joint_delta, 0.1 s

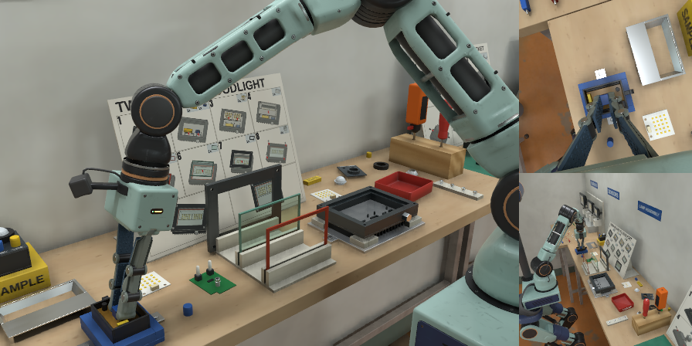R joints -19 37 42 94 -20 45 -25, 379 462 55, 0 27 -96, 100 -1 0, 14. Torso joints 232. Base. Camera -226 703 483, 73 -59 -35, -63 -77 0

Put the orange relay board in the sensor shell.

R503498501503501499498486
